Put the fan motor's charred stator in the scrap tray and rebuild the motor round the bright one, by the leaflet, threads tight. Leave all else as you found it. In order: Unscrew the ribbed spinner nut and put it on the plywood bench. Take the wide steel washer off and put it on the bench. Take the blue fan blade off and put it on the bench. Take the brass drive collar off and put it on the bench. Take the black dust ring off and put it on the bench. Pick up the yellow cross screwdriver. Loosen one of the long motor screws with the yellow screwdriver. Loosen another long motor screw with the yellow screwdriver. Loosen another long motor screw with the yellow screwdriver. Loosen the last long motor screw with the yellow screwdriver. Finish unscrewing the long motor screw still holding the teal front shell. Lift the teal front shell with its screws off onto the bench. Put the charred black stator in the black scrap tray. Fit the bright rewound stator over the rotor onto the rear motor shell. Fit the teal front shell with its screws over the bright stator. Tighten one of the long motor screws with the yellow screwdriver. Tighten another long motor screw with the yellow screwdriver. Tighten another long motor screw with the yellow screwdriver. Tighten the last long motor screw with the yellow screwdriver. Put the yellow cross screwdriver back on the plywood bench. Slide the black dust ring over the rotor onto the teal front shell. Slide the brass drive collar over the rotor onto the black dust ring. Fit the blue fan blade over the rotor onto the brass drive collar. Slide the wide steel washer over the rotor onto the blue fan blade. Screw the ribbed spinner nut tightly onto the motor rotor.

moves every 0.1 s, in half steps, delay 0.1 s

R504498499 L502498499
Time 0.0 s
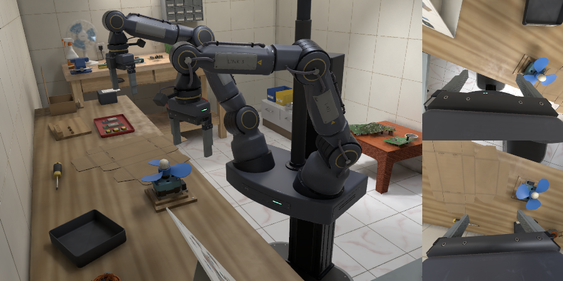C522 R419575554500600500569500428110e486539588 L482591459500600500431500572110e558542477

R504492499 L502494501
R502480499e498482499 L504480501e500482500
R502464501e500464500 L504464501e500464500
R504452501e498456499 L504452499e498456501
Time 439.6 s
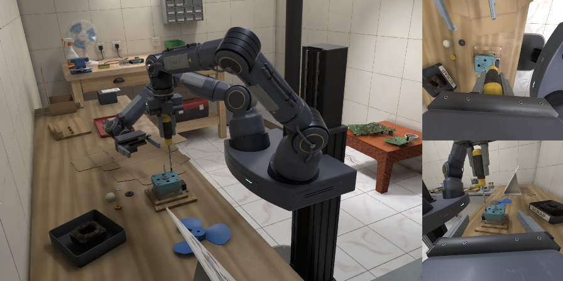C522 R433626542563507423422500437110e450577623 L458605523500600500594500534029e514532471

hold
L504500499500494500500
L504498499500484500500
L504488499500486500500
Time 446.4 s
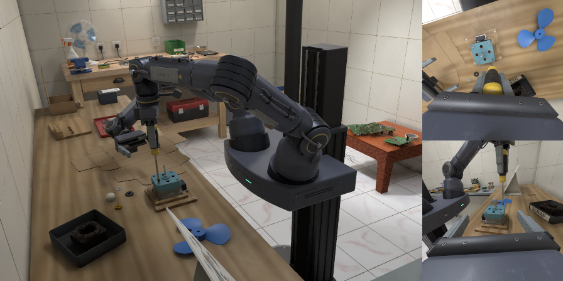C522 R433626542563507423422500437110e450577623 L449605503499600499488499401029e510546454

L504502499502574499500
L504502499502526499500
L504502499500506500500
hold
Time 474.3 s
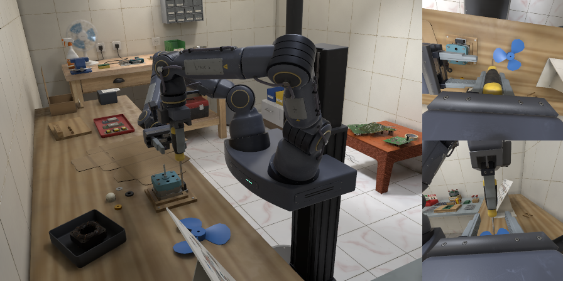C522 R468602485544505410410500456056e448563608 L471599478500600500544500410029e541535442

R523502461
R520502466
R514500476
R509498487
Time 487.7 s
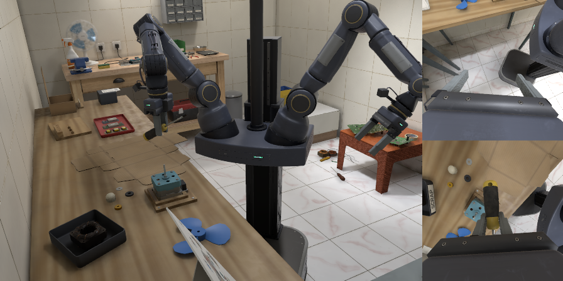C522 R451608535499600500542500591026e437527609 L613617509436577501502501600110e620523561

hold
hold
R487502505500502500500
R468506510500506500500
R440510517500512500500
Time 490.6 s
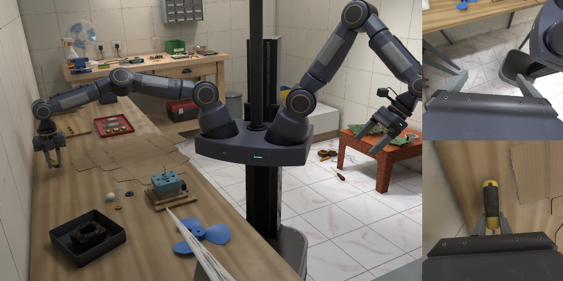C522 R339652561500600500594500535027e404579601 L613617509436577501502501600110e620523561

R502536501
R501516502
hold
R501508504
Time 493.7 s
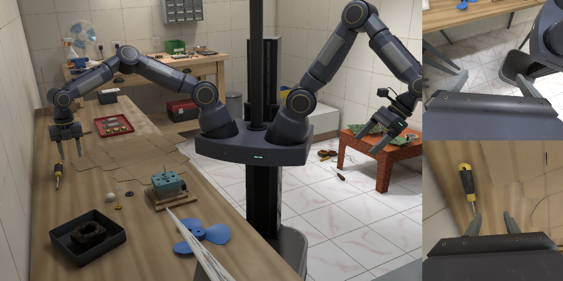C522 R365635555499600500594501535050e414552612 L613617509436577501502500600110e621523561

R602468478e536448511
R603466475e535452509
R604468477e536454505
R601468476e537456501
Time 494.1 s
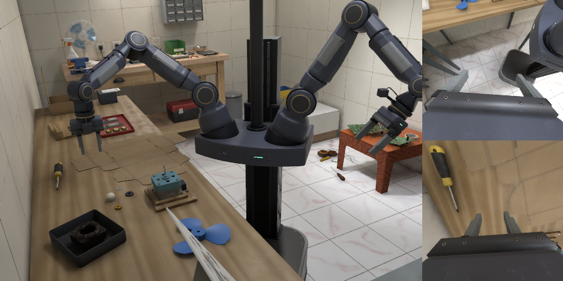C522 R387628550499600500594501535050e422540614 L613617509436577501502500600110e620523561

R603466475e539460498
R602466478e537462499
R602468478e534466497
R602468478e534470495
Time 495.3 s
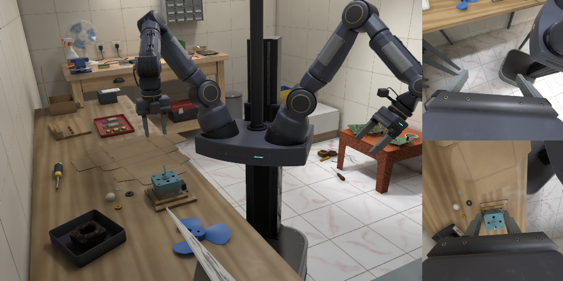C522 R448609536499600500594501535050e441525610 L613617509436577501502500600110e621523561

R518494497
hold
hold
hold
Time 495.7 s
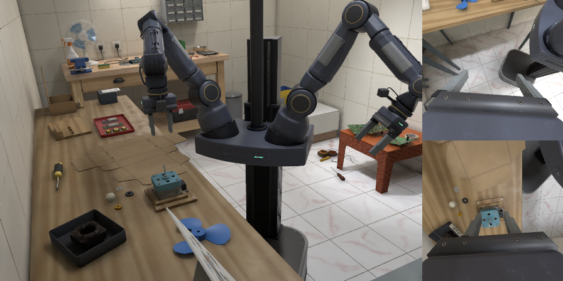C522 R451608535500600500594500535050e441524609 L613617509436577501502500600110e621523561

hold
R499500502
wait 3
B501501497
B503505489
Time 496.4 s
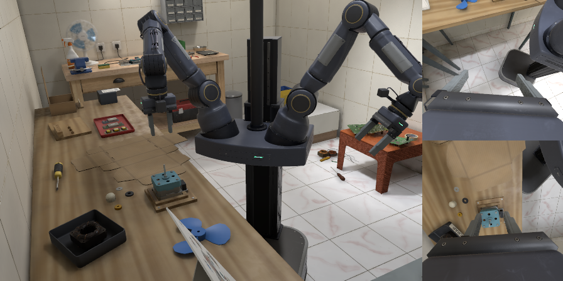C522 R451608535500600500594500535050e441524609 L613617509436576501502500600110e621523561

B507512478
B511518467
R502500499 B514523456
B518528445
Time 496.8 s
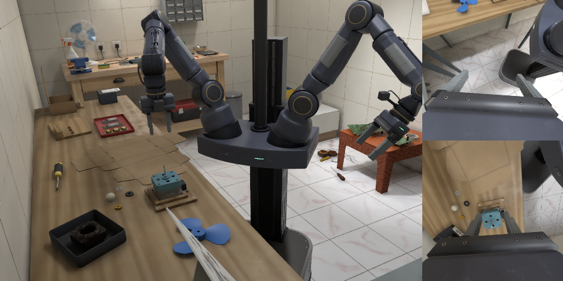C522 R449608538500600500597500526050e446524612 L608617495436577507512501599110e620523546

B520532438
B523535431
B525537425
B527539421
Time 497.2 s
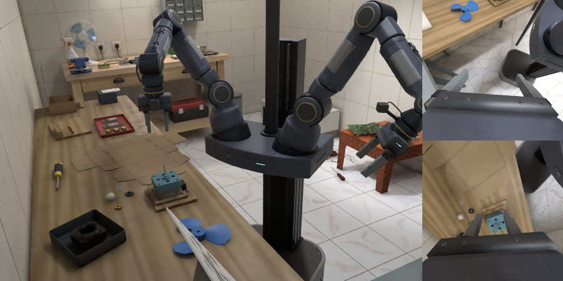C522 R446608543500600500600500505050e459524616 L594617469439576520532501595110e616523516

B526539422
B526539423
B525538425
B523535429
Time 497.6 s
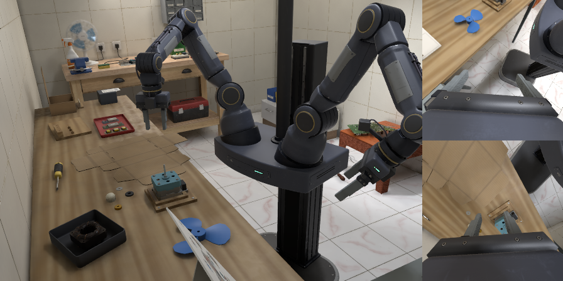C522 R444608548500600500598500482050e473524617 L570617442445576534553500585110e603523484

B521532436
B519528444
B516525451
B512520461
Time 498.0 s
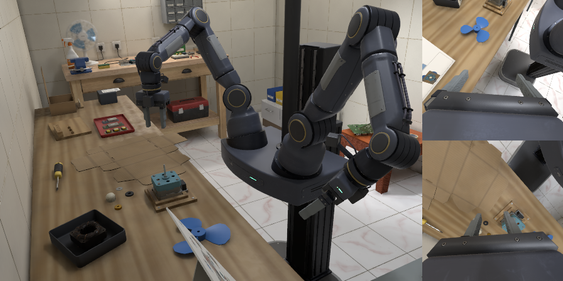C522 R443608553500600500594500465050e484524616 L549617427452576543567500574110e589523462

B508514473
B505508485
hold
hold
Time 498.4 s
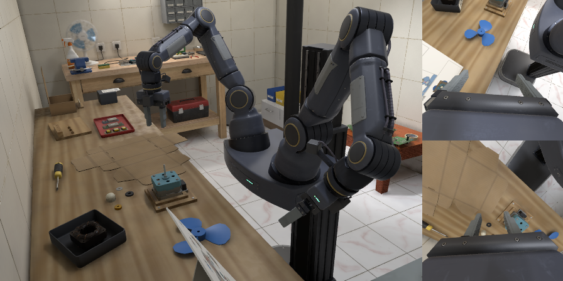C522 R443608555500600500592500460050e488524615 L542617423454576545571500571110e584523456

hold
hold
hold
R496508493500500500490
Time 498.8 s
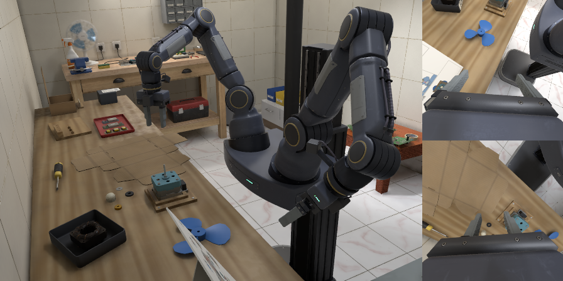C522 R443608555500600500592500460050e487524615 L543617423454576545571500571110e584523456

R487520483
R474538465
R462552450
R455560439
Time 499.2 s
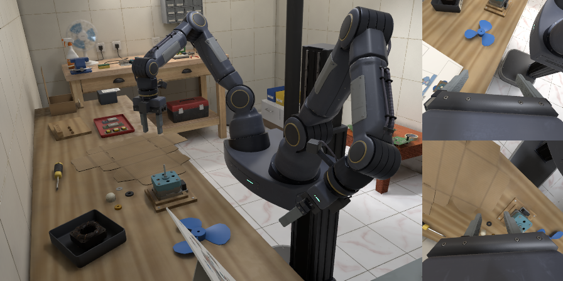C522 R438616547500600501592500460040e475531611 L543617423454577545570501571110e584523456

R455564437
R454568433
R452566436
R452564436
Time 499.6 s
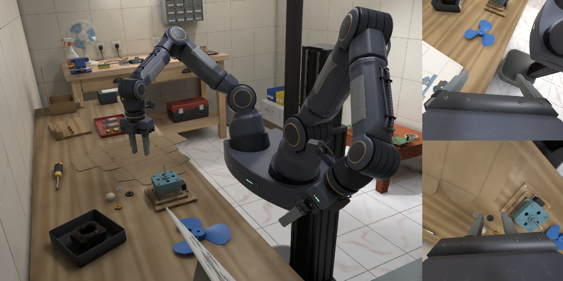C522 R429629535501600501592500461040e462540602 L542617423454577545571501571110e584523456

R455566439e446566442
R462570450
R472572464
R485560481
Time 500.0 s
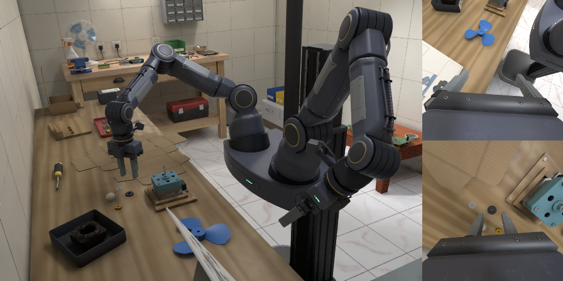C522 R420646522501600501592500461040e448556587 L543617423454577545570500571110e584523456

R497544495
R501524502
R501508504
hold
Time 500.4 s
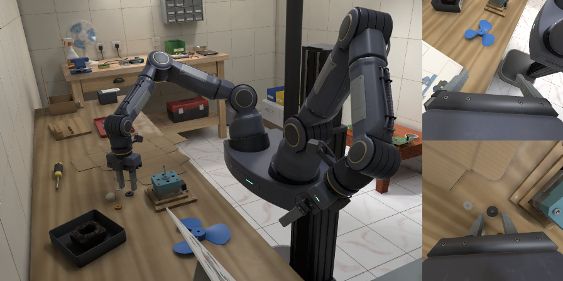C522 R419653521500600500592500461040e447559585 L543617423454576545570500571110e584523456

hold
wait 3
R502514501
R503528503
R501530504
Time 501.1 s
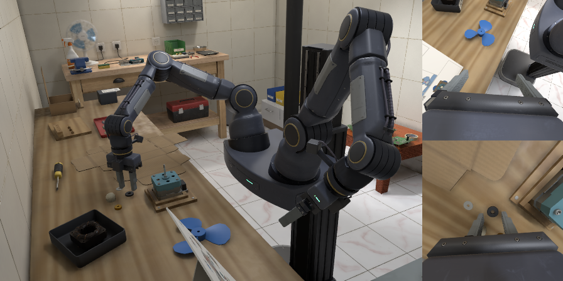C522 R419655521500600500592500461040e446560585 L543617423454576545571500571110e584523456

R501522504
R501510502
hold
hold
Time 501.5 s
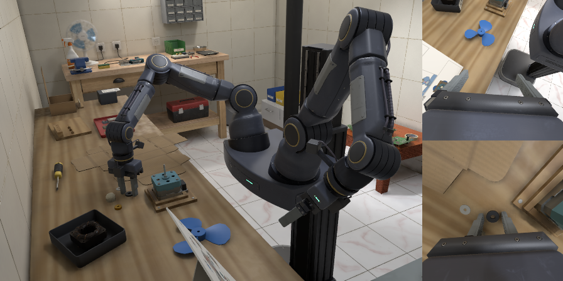C522 R419659521500600500592500461040e445562585 L543617423454576545571500571110e584523456

R502498501500500500494
hold
hold
R501498502498500501494
hold
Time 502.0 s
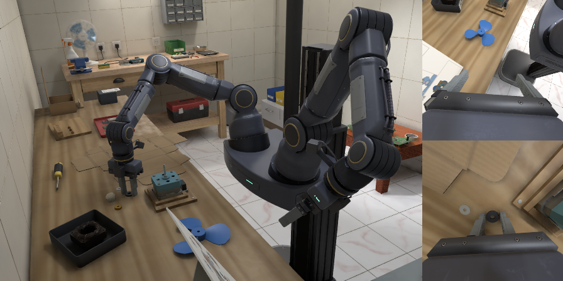C522 R419659521500600500592500461029e445562585 L543617423454576545571500571110e584523456

R501500502500500500494
hold
R502500499500500500494
hold
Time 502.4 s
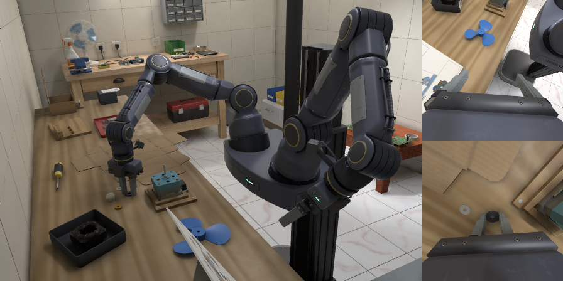C522 R419659521500600500592500461029e445562585 L543617423454576545571500571110e584523456

hold
hold
R501482502
R501460502e507484511
R506430500e514470515
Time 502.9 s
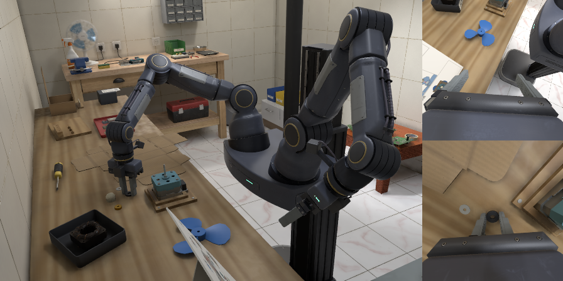C522 R419656521500600500592500461029e446560586 L543617423454576545571500571110e584523456

R516410500e522456515
R540406494
R563416488
R577424484
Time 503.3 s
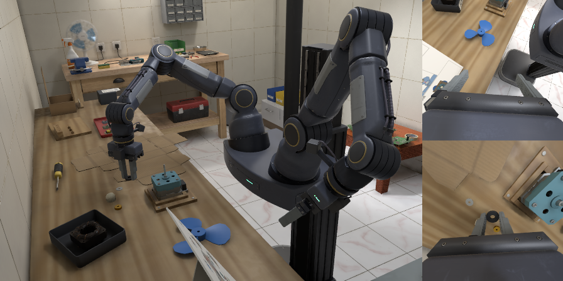C522 R425638520500600500592500460029e452549588 L543617423454576545571500571110e584523456

R582428483
R590446481
R594464480e523470494
R580482483
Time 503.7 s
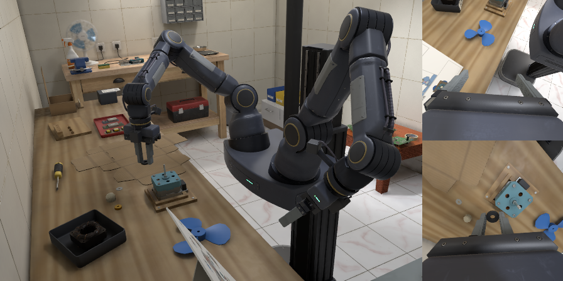C522 R443625516499600500592501461029e460539588 L543617423454576545571500571110e584523456

R559492489
R530498496
hold
hold
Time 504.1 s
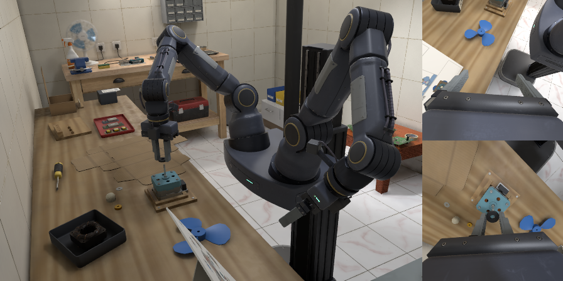C522 R454623513500600500592500460029e461537587 L543617423454576545571500571110e584523456

hold
hold
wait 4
R503506503
R503514505
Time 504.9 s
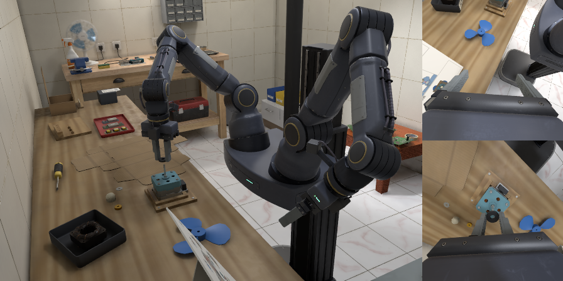C522 R454624513500600500592500460029e461537587 L543617423454576545571500571110e584523456

R503518505
R501518504
R501522502
R501528502
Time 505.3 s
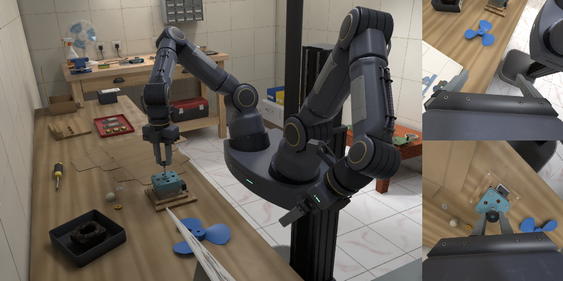C522 R454628514500600500592500460029e460539586 L543617423454576545571500571110e584523456

R502534501
R502538501
R501532502
R501520502
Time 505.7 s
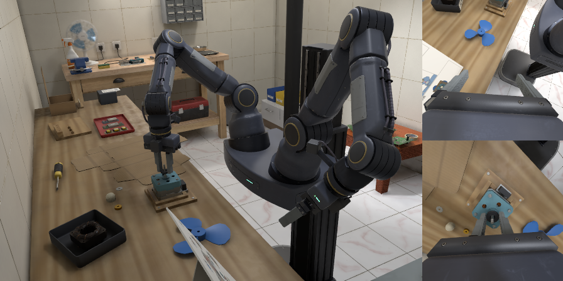C522 R454636514500600500592500461029e458541584 L543617423454576545571500571110e584523456

R501514504
R501512504
R501508502
hold
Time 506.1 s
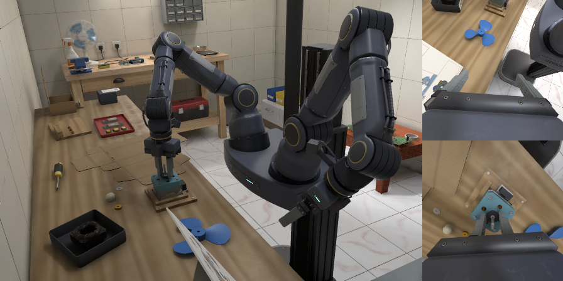C522 R454639514500600500592500461029e457543583 L543617423454576545571500571110e584523456

hold
R501498502500500500512
hold
hold
hold
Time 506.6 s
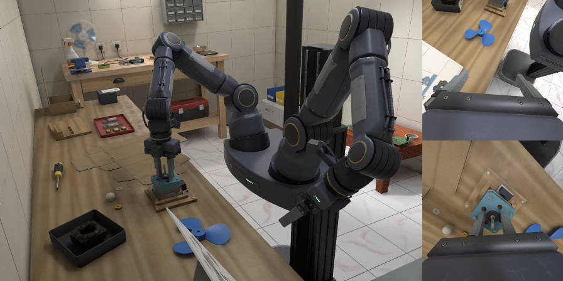C522 R454638514500600500592500461041e457543583 L543617423454576545571500571110e584523456

hold
hold
R502478501
R501456502e510488516
R489436499
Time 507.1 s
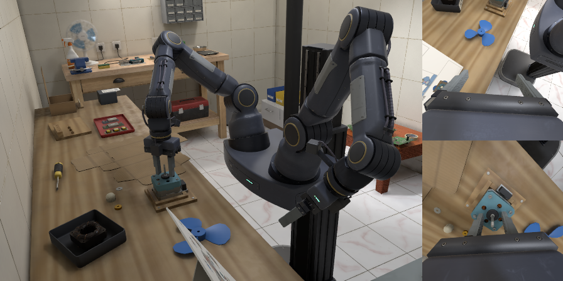C522 R454634514500600500592500460041e458541584 L543617423454576545571500571110e584523456

R471432493500500500495
R441456480
R414488473
R406524471
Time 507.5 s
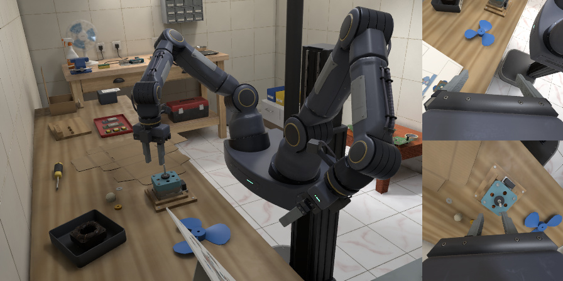C522 R442625509500600500592500461041e457542583 L543617423454576545570500571110e584523456

R410546470e459562461
R414560471
R414568473
R424572476
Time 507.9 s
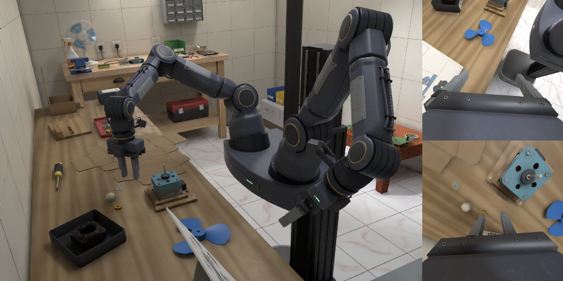C522 R423637503501600501592499460036e449556573 L543617423454577545570501571110e584523456

R441570480
R466566488
R489554499
R499530502
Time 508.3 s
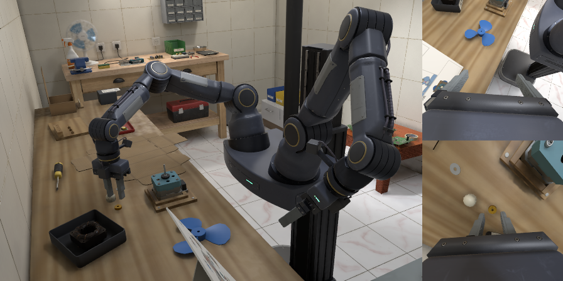C522 R414651500500600500592500461036e446567567 L543617423454576545570500571110e584523456

hold
hold
hold
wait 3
R503516503
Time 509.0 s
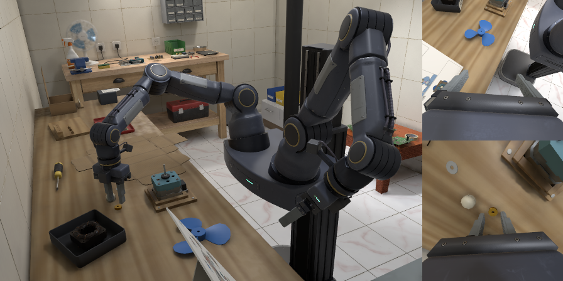C522 R414652500500600500592500461036e446567567 L543617423454576545571500571110e584523456

R503532503
R503534503e491524498
R502524501
R502512501
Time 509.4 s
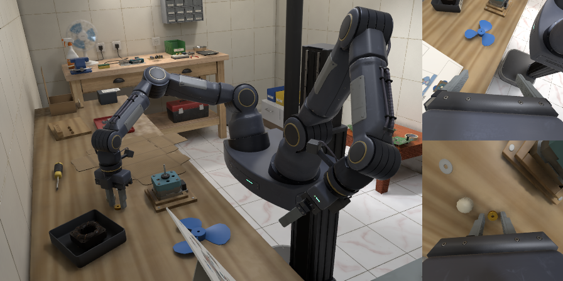C522 R415658500500600500592500461036e445570567 L543617423454576545570500571110e584523456

R501502502
hold
R501498502500500500493
hold
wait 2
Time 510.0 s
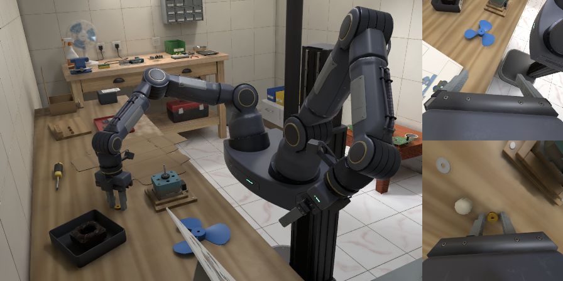C522 R415659500500600500592500461029e444571567 L543617423454576545571500571110e584523456

R501498502500500500493
hold
R501500502500500500493
hold
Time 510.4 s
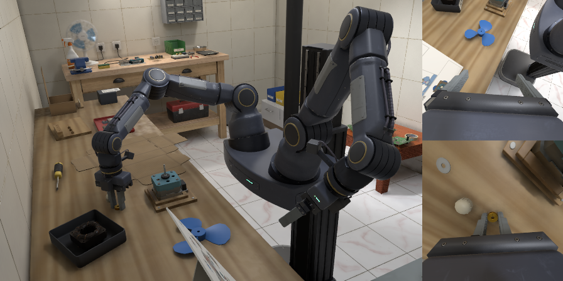C522 R414659500500600501592500461023e444571566 L543617423454576545571500571110e584523456

hold
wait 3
R501484502
R503466503
R505438503
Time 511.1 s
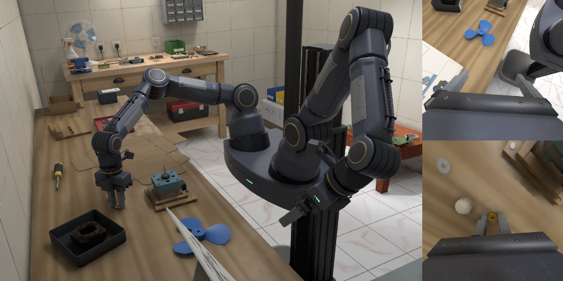C522 R414657500500600501592500461023e445569567 L543617423454576545571500571110e584523456

R512418505
R532418512
R553426521
R569436528e521446542
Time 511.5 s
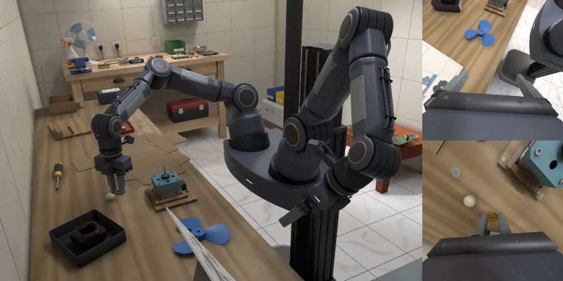C522 R419641501500600500592501461023e449557572 L543617423454576545571500571110e584523456

R578442529
R582444530499500498500
R582448530
R585458532
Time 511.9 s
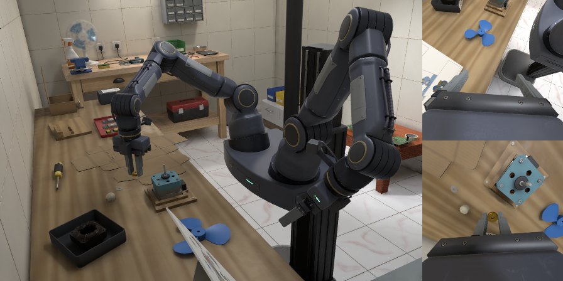C522 R436629507500600500592500461023e455545581 L543617423454576545571500571110e584523456

R587472531
R571486527e523472525
R553494519e513484517
R528498511
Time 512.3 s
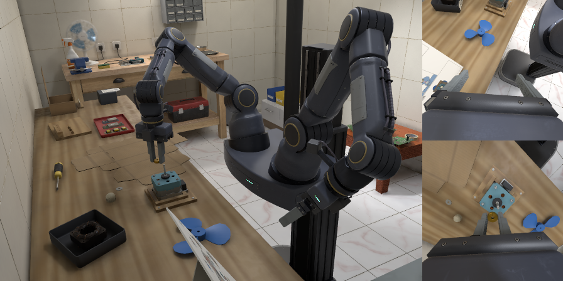C522 R452624513500600500592500460023e461538587 L543617423454576545571500571110e584523456

hold
hold
hold
hold
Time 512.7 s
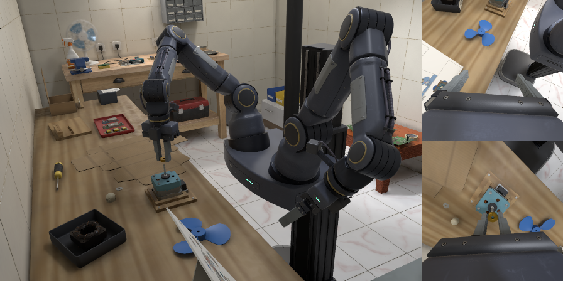C522 R454624514500600500592500460023e461538587 L543617423454576545571500571110e584523456

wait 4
R501506504
R501514504
R501518502
R501518502
